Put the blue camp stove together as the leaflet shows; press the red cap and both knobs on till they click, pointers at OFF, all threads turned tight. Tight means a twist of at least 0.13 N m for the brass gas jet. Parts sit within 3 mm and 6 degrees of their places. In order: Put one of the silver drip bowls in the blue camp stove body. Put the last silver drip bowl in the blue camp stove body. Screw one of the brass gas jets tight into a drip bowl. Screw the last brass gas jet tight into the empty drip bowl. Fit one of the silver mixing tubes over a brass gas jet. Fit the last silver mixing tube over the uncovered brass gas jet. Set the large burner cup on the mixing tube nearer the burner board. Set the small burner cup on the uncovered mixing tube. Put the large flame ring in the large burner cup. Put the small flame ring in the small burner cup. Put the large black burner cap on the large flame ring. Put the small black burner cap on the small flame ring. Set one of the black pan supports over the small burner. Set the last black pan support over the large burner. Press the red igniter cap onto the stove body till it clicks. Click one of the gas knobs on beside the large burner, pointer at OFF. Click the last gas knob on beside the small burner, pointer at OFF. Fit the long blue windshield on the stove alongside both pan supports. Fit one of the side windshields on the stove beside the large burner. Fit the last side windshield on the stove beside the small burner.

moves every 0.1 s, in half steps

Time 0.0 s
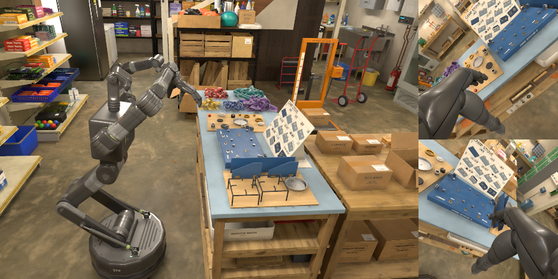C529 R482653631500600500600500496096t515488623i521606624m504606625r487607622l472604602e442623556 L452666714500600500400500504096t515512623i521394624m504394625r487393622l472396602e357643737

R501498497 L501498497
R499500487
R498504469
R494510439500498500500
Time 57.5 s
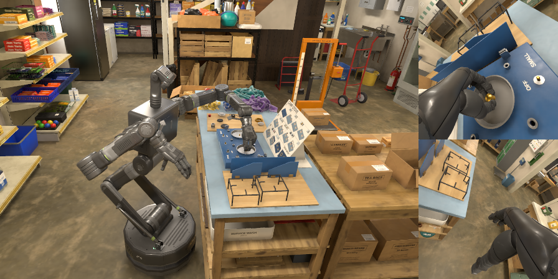C529 R476676502500600500597500474096t515488623i521606624m504606625r487607622l472604602e389673502 L568719624501600501483500599008t516465624i523442625m505440625r490457556l478458550e533669718

L502500503499604503500
L501500502501614502500
L500498500500620500500t497488496
L500498500498620501500t498491497i499506498m500505498
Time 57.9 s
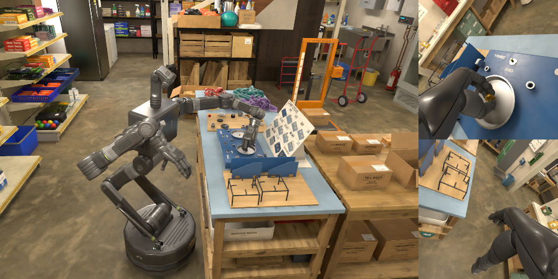C529 R477676502500600500597500474096t515488623i521606624m504606625r487607622l472604602e389673502 L568719624501600501554499584008t516465624i523442625m505440625r490457556l478458550e539677704

L500498500499602503500t499497499i500502499m500502499e521498394
L500498500501578502500t501500500i500499500m500499500
L498498501500522500500t500501500i500498500m500498500
L498496501500466500500t500501500i500498500m500498500
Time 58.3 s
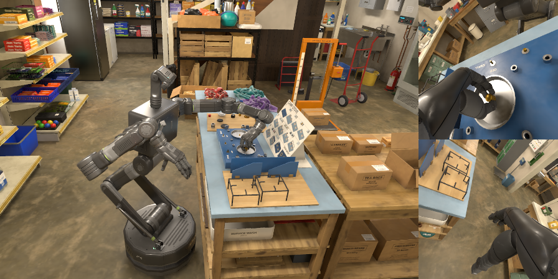C529 R477676502500600500597500474096t515488623i521606624m504606625r487607622l472604602e389673502 L568719624500600500588500547012t517467624i524440625m505439625r490457556l478458550e542677689

L498496504500420500500t499502500i500498500m500497500e487500580
L498496504500396500500t500502500i500497500m500497500
L498498504500386500500
L497498502500386500500t500502500i500497500r500501502l500501501e465484598
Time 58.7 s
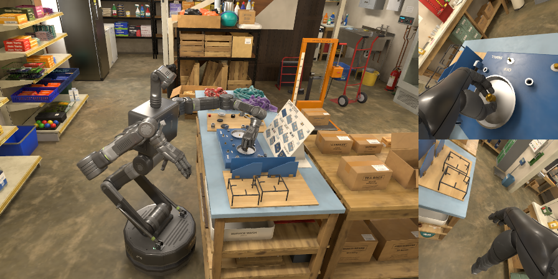C529 R477676502500600500597500474096t515488623i521606624m504606625r487607622l472604602e389672502 L568718624501600501544499590017t516469624i524437625m505436625r490457556l478458550e538677707

L497498502498392501500t499502500m501499500r500502506l501502505
L497496502497400499500r500502504l500502504
L498498501497406499500r500503504l501502506
L497498499497408499500t499501500r500502504l500500503
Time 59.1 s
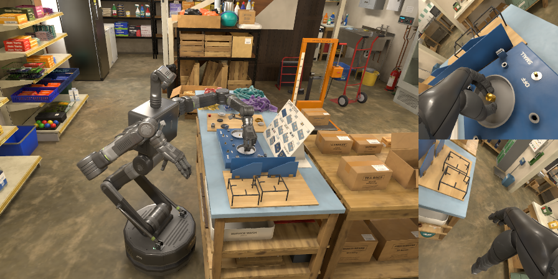C529 R477676502500600500597500474096t515488623i521606624m504606625r487607622l472604602e389673502 L568718624500600501476500597020t516471624i524435625m506435625r490459561l478460555e533673719

L497498499498408501500l500500503
L497498499500406500500l501500502e506494487
L500498500500402500500i500499500r500499503l501501502e516510469
L500498500500396500500t500499500r500499502
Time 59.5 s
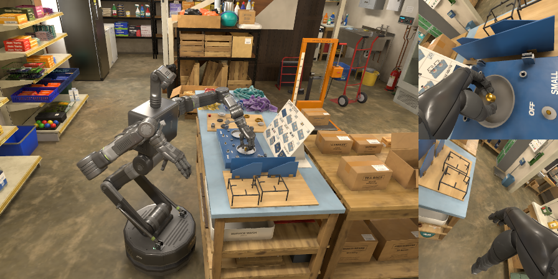C529 R476676502500600500597500474096t515488623i521606624m504606625r487607622l472604602e389672502 L567718624500600500423500563021t515471624i524435625m506435625r490461564l479461559e534672718

L500498500500390500500t501493499i499502500m500503500r500499500l500500499
L499498498500396500500t500496500i500503500m500504500r500500501l500500501
L499498498502410499500t500497500i500504500l500500501
L498500501503456501500t499498501i500503501m500504501r500500501
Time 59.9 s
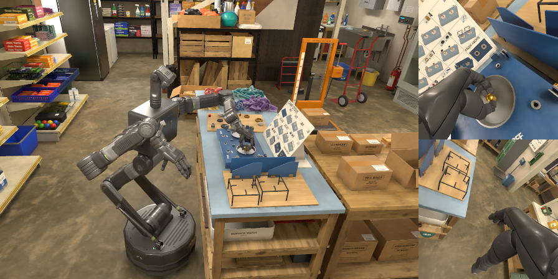C529 R477676502500600500597500474096t515488623i521606624m504606625r487607622l472604602e389673502 L568718624500600499400500501014t515467624i524438625m506438625r490460566l479461560e539671704

L499500503503512501500i500504500m500499500e498496508
L499500505501564502500t500498499i500500499m500502499r500500499l500500499
L500500507500596500500t501492497i499502498m500504497r500500497l501500498
L499498505500608500500t501488495i499504498m500507497l501500497e470516579
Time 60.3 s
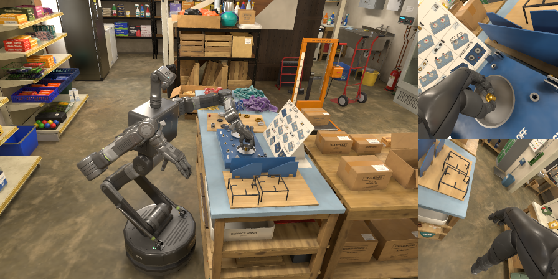C529 R477676502500600500597500474096t515488623i521606624m504606625r487607622l472604602e390673502 L568719624500600500405500530012t515465624i524439625m506439625r490460565l479461559e537672711

L500498504500606500500t501487495i499506498r500500497e473506560
L499496503498602501500i499507498m499507498r500500497l501499497
L501496502498598501500r500500497e488508526
L501496502497596499500t499489496r500500497l501500498
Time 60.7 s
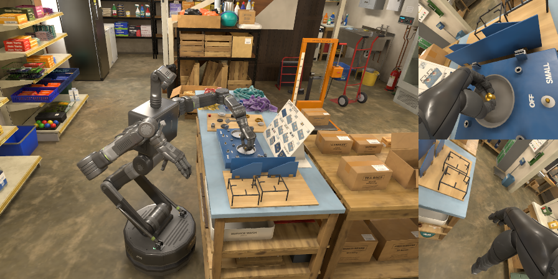C529 R477676502500600500597500474096t515488623i521606624m504606625r487607622l472604602e389673502 L568719624500600501447499585009t516463623i523439624m506440625r490460561l479460555e533674720

L501496502497594499500r500500497l500500498
L501496502498594501500t499488496l500500498e516540469
L501496502500600500500
L500498500500608500500i499507498r500499498l500499498
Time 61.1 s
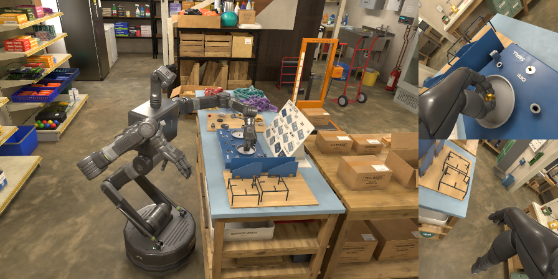C529 R477676502500600500597500474096t515488623i521606624m504606625r487607622l472604602e389673502 L568719624500600501509499600009t516464623i523440624m505440625r490460559l479460553e536680714

L500498500500614500500
L498498501498616501500
L498498501500610500500t499493498i499503499m500503499e523486395
L497496499500592500500t500499500i500499500m500501500r500500501l500500501
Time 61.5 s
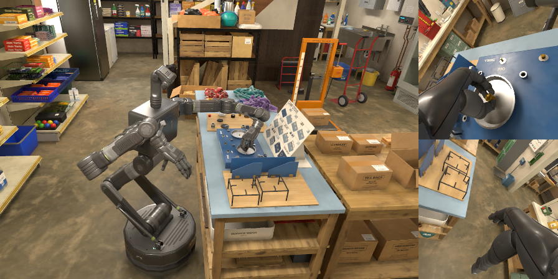C529 R477676502500600500597500474096t515488623i521606624m504606625r487607622l472604602e389673502 L569719624500600499575501566009t516464623i523441624m505441625r491459557l479459552e541681696

L497496499502566499500t500501500i500498500m500499500
L497498502502534499500t500501500i500498500m500498500
L498498504502512499500t499501499i500497500m500497500
Lt499500499i500498500m500497500
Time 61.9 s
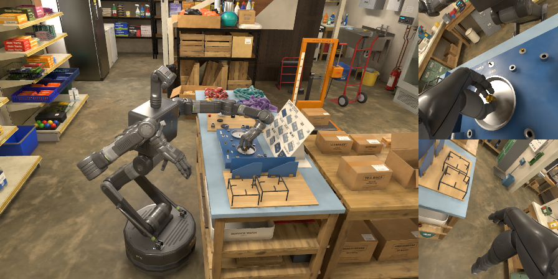C529 R477676502500600500597500474096t515488623i521606624m504606625r487607622l472604602e389673502 L568718624499600499591501541015t517468624i523438624m505439625r491459558l478459553e542680687

Li500499500
Li500501500
hold
L499498503500488500500
L499498503500464500500t499499500
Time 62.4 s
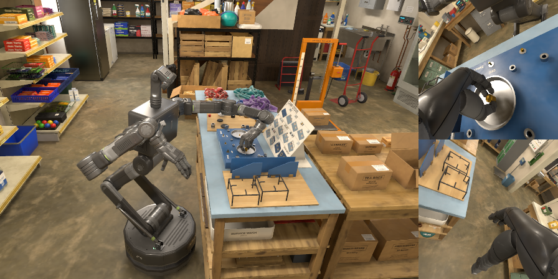C529 R477676502500600500597500474096t515488623i521606624m504606625r487607622l472604602e389673502 L568718624499600500590500543016t517468623i523438624m505437625r491459558l478459553e542680687

L499498503499434498500
L499498505501408497500e483502596
L499498505500390500500t500498499
L498498504498384501500t500499500
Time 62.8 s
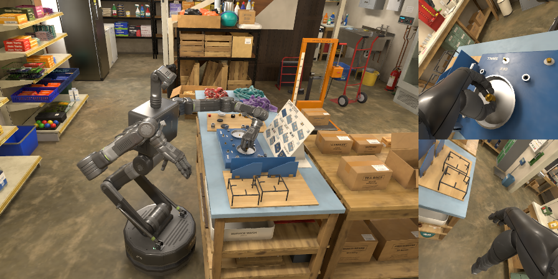C529 R477676502500600500597500474096t515488623i521606624m504606625r487607622l472604602e389672502 L568719624500600501554499584015t516467623i523438624m505437625r491459558l478459553e540680703

L497498502497386499500t500502500i500499500m500499500r500500502l500501501e467486592
L497496502499394498500
L497496502499400498500r500501502
L497498499497406499500l501500501
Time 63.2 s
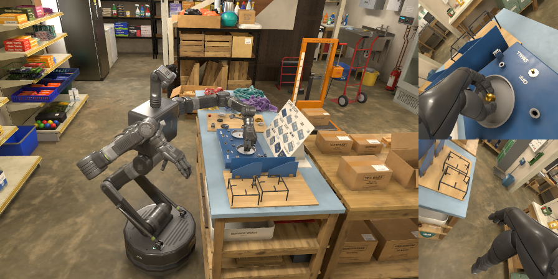C529 R477676502500600500597500474096t515488623i521606624m504606625r487607622l472604602e389672502 L568719624500600501483499599018t516469623i523437625m505436625r491460560l478460554e534677718

L497498499497406499500
L497498499498404501500r500500501l500500502e502502496
L498498501500400500500t500501501i500499501m501499501r500500502l500500503e513518476
L500498500500394500500t499503501i500498501m501499500r499499505l500501505
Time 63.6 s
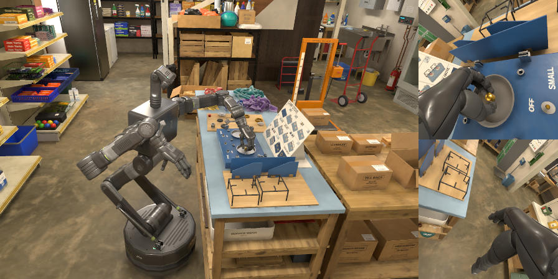C529 R476676502500600500597500474096t515488623i521606624m504606625r487607622l472604602e389673502 L567719624499600500427499568018t516469623i523436625m505436625r491460561l479460556e534677718

L502498499500388500500t500497500i500501500m501502500l500500503
L499498498500390500500t501490498i499505499m500506498r500499499l500500499
L500498500502404499500t501484496i499507498m500508498r500500497l501500497
L500498500502440499500t499500501i500499501m500499501r500500501l500500501
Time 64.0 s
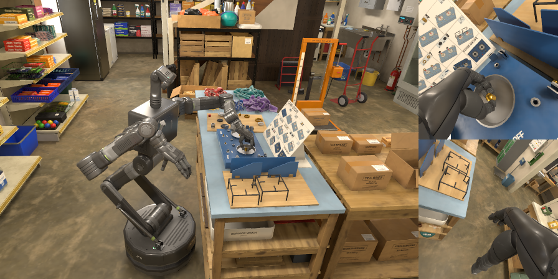C529 R477676502500600500597500474096t515488623i521606624m504606625r487607622l472604602e389673502 L567719624500600499400500504011t516465623i523438625m506439624r490459563l479461557e539677705

L499498503502496499500t500501500i501500500m500501500e501494495
L500498504500550500500t501494498i500503499m500503498r500500501l500500501e486496543
L500498507501588502500t502490496i499505498m500506497r500500497l501499497
L499498505500606500500t501490497l501499497
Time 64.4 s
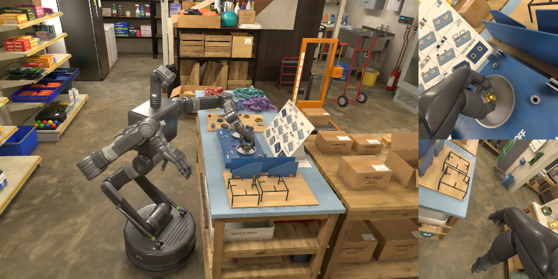C529 R477676502500600500597500474096t515488623i521606624m504606625r487607622l472604602e389672502 L568719624499600500403499524011t516465623i523439625m506439624r490460564l479461558e538677709

L500498504500610500500t500489496i499505498r500500497
L499498503497610499500t499489496i499506498m499506498r500500497l500500498
L499498503497604499500l500500498
L501496502497600499500r500500497l500500498e497506507
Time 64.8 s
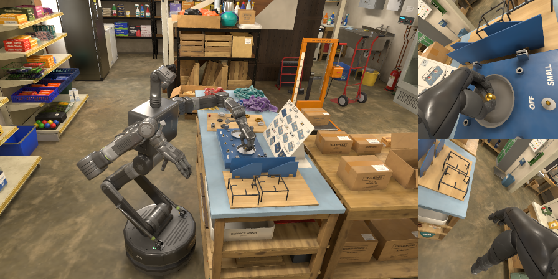C529 R477676502500600500597500474096t515488623i521606624m504606625r487607622l472604602e389672502 L568719624500600501445499583009t516464623i523439624m505439624r490460560l479460555e533680719

L501496502498598501500r500499497l500499498
L501496502498600501500
L500498500498604501500
L500498500499610498500t499489496i500507498r500499499l500499498
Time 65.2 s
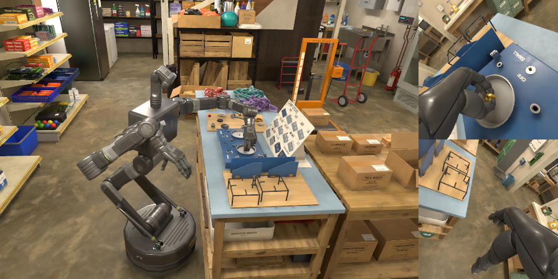C529 R477676502500600500597500474096t515488623i521606624m504606625r487607622l472604602e389673502 L568719624499600501508499600009t516464623i523439624m505440624r490459557l478459553e536682714

L500498500499616498500
L498498501500618500500e530496394
L497498499500610500500t500493498i499503499m500503499
L497496499500592500500t500499500i499499500m500501500l500500501
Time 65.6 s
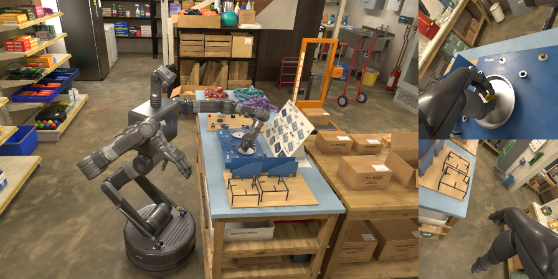C529 R477676502500600500597500474096t515488623i521606624m504606625r487607622l472604602e389672502 L569719624500600500575500566009t516464623i524440624m505440624r490458557l478458551e541683695

L496496500500554500500t500501500i499498500m500499500
L497496502502498499500i500497500m500498500
L498498504503446498500t500500499m500497500e493502555
L499500505502408499500i500499500
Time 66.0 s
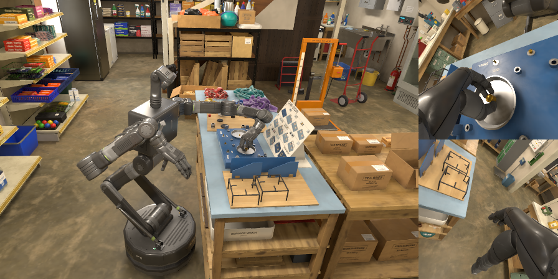C529 R477676502500600500597500474096t515488623i521606624m504606625r487607622l472604602e389673502 L568719624500600500580500560015t516468624i523437624m505438624r490458557l478458552e542683693

L499500505500392500500t500498499i500501500
L499498505500384500500e469496605
L498498504500386500500
L497496502499390498500
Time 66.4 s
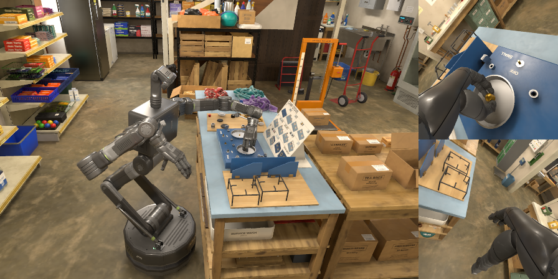C529 R477676502500600500597500474096t515488623i521606624m504606625r487607622l472604602e389673502 L568719624500600501518499598014t516466623i523438624m505437624r490458557l478458552e537682712

L497498502499396498500
L498496501499400498500
L498498501497402499500
L498498501497400499500e503508493
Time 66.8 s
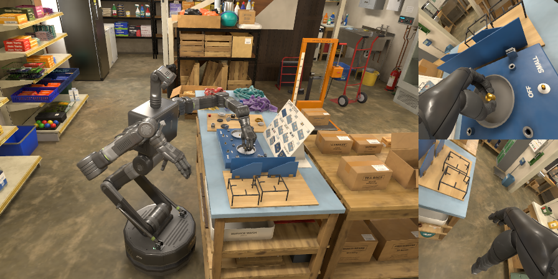C529 R476676502500600500597500474096t515488623i521606624m504606625r487607622l472604602e389673502 L568719624500600501451499587014t516466623i523438624m505437624r490458557l478458552e533679720

L498498501500394500500t499503501i500497501m501499500r500501503l501501502e515520467
L500498500500388500500t499502501i500498500r500502509l501503508
L502498499499384498500t499497500i500502500m501502500r500501507l501502506
L499498498499394498500t500490498i499505499m500505499r500499501l500500501
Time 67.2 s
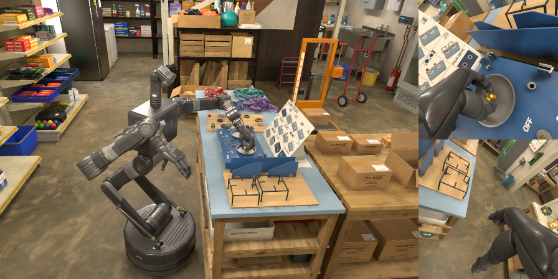C529 R477676502500600500597500474096t515488623i521606624m504606625r487607622l472604602e389673502 L567719624499600500405500532016t516467623i524436625m506436624r490460564l479461558e537682711

L500498500502410499500t501487496i499507498m500507498r500500497l501500497
L500498500502440499500t501489496r500500497l501499498e516492441
L501498502502470499500t502488496i499507498m500506498r500500497l501499498
Ll500500498
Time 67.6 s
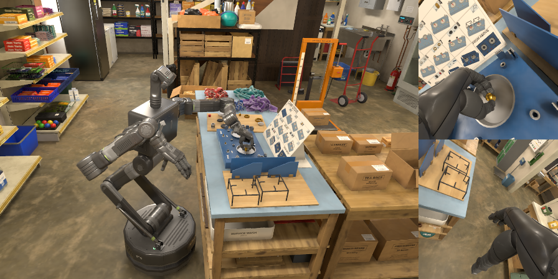C529 R477676502500600500597500474096t515488623i521606624m504606625r487607622l472604602e389672502 L567719624501600500401501488010t514464623i523439624m506439624r490459561l479460555e540681700

Lr500500497l500500498
Lt502487496r499499497l500500498
L499496503500506500500l500499498
L499496503500528500500
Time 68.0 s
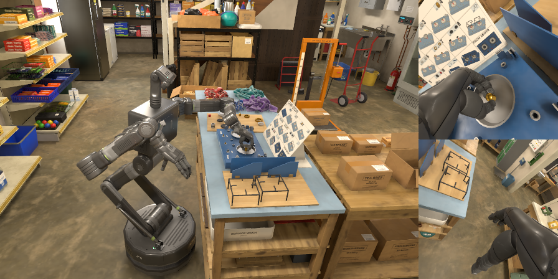C529 R477676502500600500597500474096t515488623i521606624m504606625r487607622l472604602e389672502 L567719624501600500401501489009t515464623i523439624m506440624r490459557l479459552e540681700

L501498502499556503500
L501498502499586503500t502489497i499506499r500499499l500499499
L499498503500604500500t502491497i499505499m500503499
L499498503499612498500t502489497m500504499r500499499e470502574
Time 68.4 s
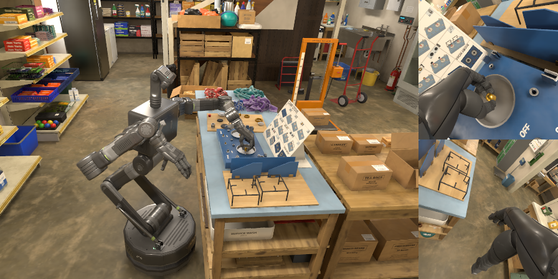C529 R477676502500600500597500474096t515488623i521606624m504606625r487607622l472604602e389673502 L568719624499600501408499539010t516464623i523439625m506440624r490458556l478458551e537682711

L499498503497610499500t501486495i499507498m500505498
L501498502498606501500
L500498500498602501500t501486495i499508497m500507497
L500498500500602500500
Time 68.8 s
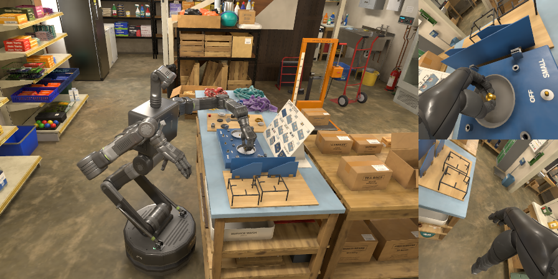C529 R477676502500600500597500474096t515488623i521606624m504606625r487607622l472604602e389673502 L568719624499600501456499590009t516464623i524439625m506440624r490457556l478458551e533683719

L500498500497604499500
L498498501497610499500
L498498501498614501500
L497498499500616500500e532500406
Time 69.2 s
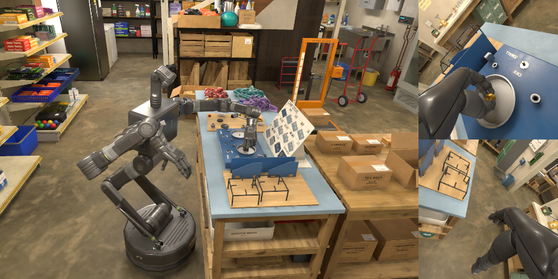C529 R477676502500600500597500474096t515488623i521606624m504606625r487607622l472604602e389673502 L569719624500600500527500596009t516464623i524439625m506440624r490457556l478458551e537687709

L497498499500616500500
L497498499499610498500t501492498i499504499m500503499
L496498500500594500500t500499500i500501500m500501500
L497496502502554499500t500501500i500499500m500499500
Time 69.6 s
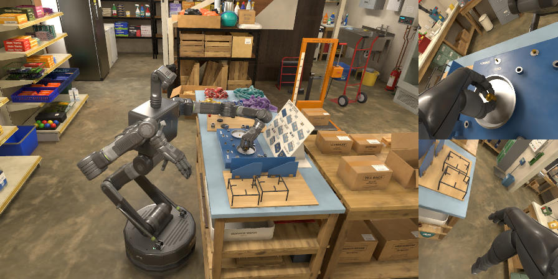C529 R477676502500600500597500474096t515488623i521606624m504606625r487607622l472604602e389672502 L569719624500600499584501554010t516466624i524439625m506441624r490457556l478458551e542685690

L498498504502498499500t500501499i500498500m500497500e501494502
L499498505502446499500t500500499i500497500m500496500e493502558
L498498508502408499500t500500499i500497500
L499498505502390499500i500499500
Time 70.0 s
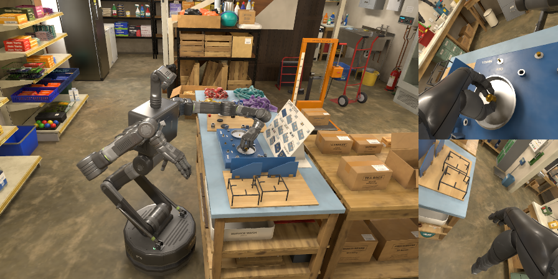C529 R477676502500600500597500474096t515488623i521606624m504606625r487607622l472604602e389673502 L568719624500600500569500572016t516468623i524437625m506437624r490457556l478458551e541685697

L498500504500384500500
L498498501499386498500t500502500m500499500r500501502l500501502e468494594
L497498502499390498500t500503501i500499501r500501504l501502503
L497496502499394498500m500499501l500501502
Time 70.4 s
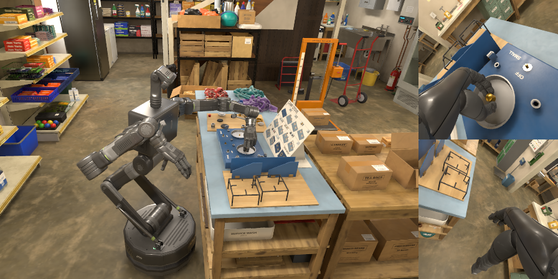C529 R477676502500600500597500474096t515488623i521606624m504606625r487607622l472604602e389673502 L568719624500600501500499600018t516469623i524436625m506436624r490458558l478459553e535685714

L497498502497398499500m500499501r500503504l501502503
L498498501499400498500t500501501i500499500r500501505l501502503
L497498499499396498500m500499500l501502503e505500490
L499498498499390498500t500499500i500501500m500501500r500499504l500500504
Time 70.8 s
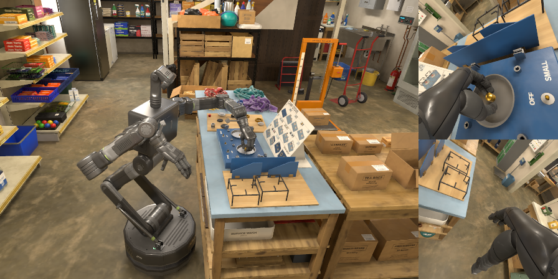C529 R476676502500600500597500474096t515488623i521606624m504606625r487607622l472604602e389673502 L568719624500600501436499577021t515471625i524435626m506435625r490460563l479461556e534683718

L499498498499386498500i500502500r500500502
L500496500500384500500t500498500r500500502
L500496500500396500500t499495500i500505500m500505500
L500498500500414500500t500496499i500502499m500502499
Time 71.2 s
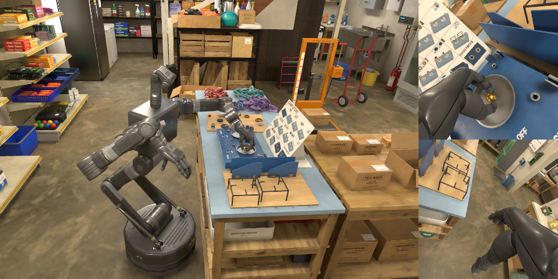C529 R477676502500600500597500474096t515488623i521606624m504606625r487607622l472604602e390673502 L568719624500600499401500513017t515469625i524437626m506437625r490460566l479461559e539683706

L498500501502462499500t501490497i499506498m500505498r500500498l500500498
L499500503503518501500t502485495i499508497m499507497r500500497l501500497e497494514
L499498505503568501500t501485495m499508497
L500498507501598502500r500500497l501499497
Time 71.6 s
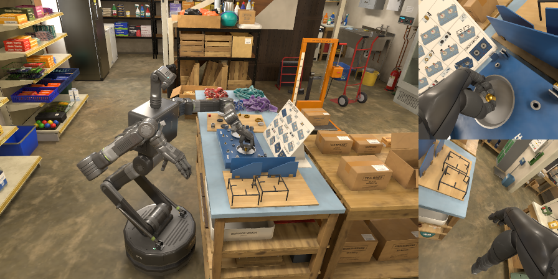C529 R477676502500600500597500474096t515488623i521606624m504606625r487607622l472604602e390673502 L568719623500600500401500514009t516465623i524441624m506440624r490460563l479461557e539683706

L499498505500610500500r500500497
L500498504498614501500i498507498l500500498
L500498504498610501500r500500497l500500498e479502543
L502498503497606499500t499487496l500500498
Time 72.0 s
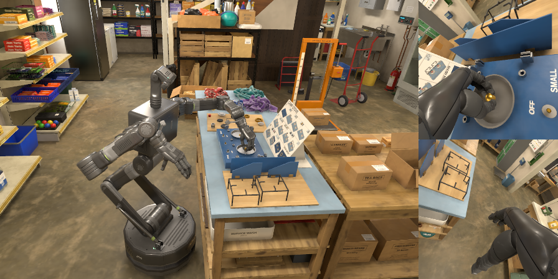C529 R477676502500600500597500474096t515488623i521606624m504606625r487607622l472604602e389673502 L568719624499600501437499578008t516464623i523440625m505440624r490460560l479460554e534684718

L502498503497604499500
L502498503498606501500r500499498l500499498
L501498502498606501500
L501498502498612501500
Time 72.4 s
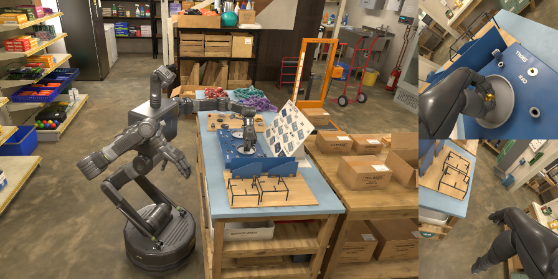C529 R476676502500600500597500474096t515488623i521606624m504606625r487607622l472604602e389672502 L568719624500600501503499600008t516464624i523440625m505440625r490459558l478459552e535686714

L501498502498614501500t498488495r500499499l500499499
L500498500498616501500e532494397
L500498500500614500500t498491497i499505498m500505498
L500498500500598500500t500497500i500501500m500501500
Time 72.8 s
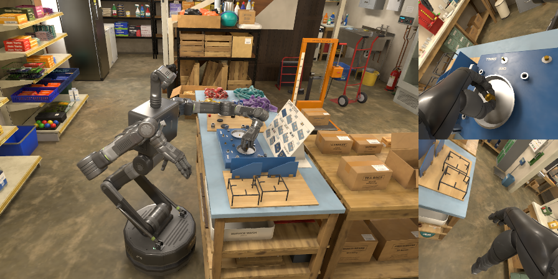C529 R477676502500600500597500474096t515488623i521606624m504606625r487607622l472604602e389672502 L568719624501600500572500570009t516464623i523441625m505440625r490458557l478458551e541686696

L499498498501576502500t501500500i500499500m500499500r500501501l500501501
L498498501501544502500t501501500i500498500m500498500
Lt500501500i500498500m500497500
Lt499502500i500497500m500497500
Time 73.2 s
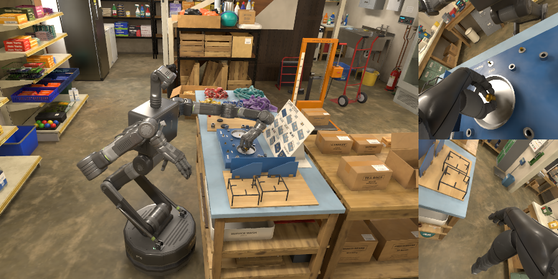C529 R477676502500600500597500474096t515488623i521606624m504606625r487607622l472604602e389672502 L569719624500600500591501541013t517467624i523439625m505438625r491459558l478459552e542685685

Lt499502500m500497500
L498498501m500499500
L498498501500484500500t499502500i500499500r500500501l501500501
L499498503500458500500t499502500i500499500m501500500r500500504l501501504e496504544
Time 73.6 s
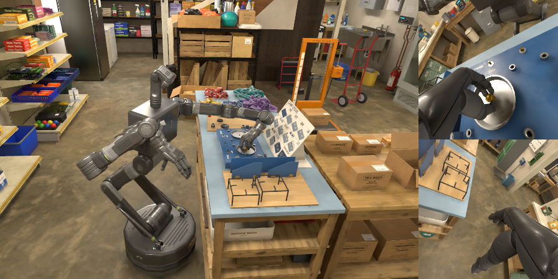C529 R477676502500600500597500474096t515488623i521606624m504606625r487607622l472604602e389672502 L568719624500600500590500543017t516469624i523436625m505436625r491459558l478459552e542685686

L499498505500428500500t499502500
L499498505499404498500i500499500m500499500r500500504l500501504
L499498505499388498500t500502500r500500504l500501504e475508610
L498496504500382500500r500500502l500501502
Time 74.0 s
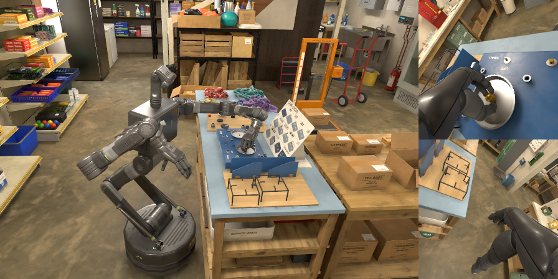C529 R477676502500600500597500474096t515488623i521606624m504606625r487607622l472604602e389673502 L568719624500600501551499586020t515471624i523435625m506435625r491460563l479461557e539687703

L497496502498384501500t500501500r499500502l500500502
L497496502497388499500r499500502
L497498502499394498500r500500502
L497496499499398498500
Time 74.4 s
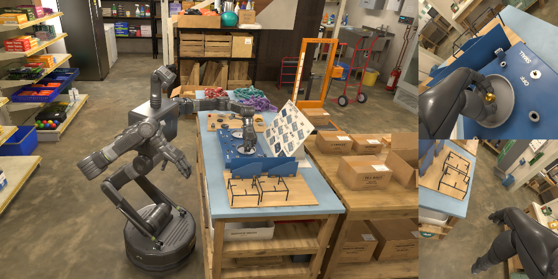C529 R477676502500600500597500474096t515488623i521606624m504606625r487607622l472604602e389673502 L568719624500600501477499597021t515472624i523435625m506435625r490460566l478461559e534685717

L497498499497398499500e498504504
L497498499497392499500e507526480
L500498500500386500500t500498500i500502500m501502500
L501496497500382500500t500496499i500501500m501501500r500500499
